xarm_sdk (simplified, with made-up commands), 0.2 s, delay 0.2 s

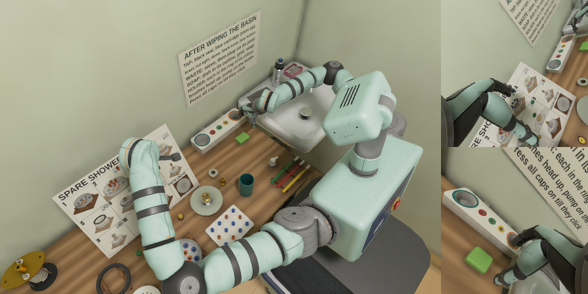R 557 -80 120, 0 0 -100, 99 -12 0, 68, tips 13 -1 105, 17 80 105, 4 80 105. L 519 383 314, 0 0 -100, -94 34 0, 81, tips 13 10 103, 18 -89 104, 3 -90 105. Base. Camera 50 517 968, 46 -39 -80, -69 -73 -4
right.set_servo_cartesian([556.6, -79.8, 120.2, -179.9, 0.3, 83.0])
right.set_gripper_position(722)
right.move_thumb(12.8, -1.0, 104.9)
right.move_index(17.3, 80.0, 105.3)
right.move_middle(3.8, 80.0, 105.3)
left.set_servo_cartesian([519.5, 382.5, 313.6, 179.9, 0.0, -110.0])
left.set_gripper_position(850)
left.move_thumb(12.7, 10.3, 103.3)
left.move_index(17.8, -89.0, 104.3)
left.move_middle(3.4, -89.5, 105.3)
base.move(0.0, 0.0, 0.0)

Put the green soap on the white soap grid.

right.set_servo_cartesian([558.5, -56.2, 60.7, -180.2, 0.1, 87.5])
right.set_gripper_position(719)
right.move_thumb(12.8, -1.3, 104.9)
right.move_index(18.1, 80.0, 105.7)
right.move_middle(3.8, 80.3, 106.0)
left.set_servo_cartesian([519.5, 382.2, 313.6, 179.9, 0.0, -110.0])
base.move(0.1, -0.2, 0.0)
